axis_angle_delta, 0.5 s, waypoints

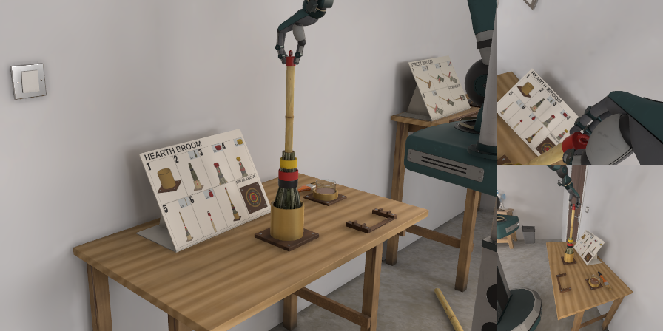R 561 163 536, 0 1 -100, 96 27 0, 18, tips 14 28 124, 22 61 125, 3 61 125. Base. Camera -625 1170 719, 77 -56 -30, -59 -81 0

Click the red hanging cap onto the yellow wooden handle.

position: 0.0 0.0 -1.2; rotation: 0.02 0.96 0.27 0.2; gripper: 0.2; thumb: 0.4 3.0 -1.1; index: -0.2 -1.9 -0.8; middle: 0.1 -1.0 -0.5
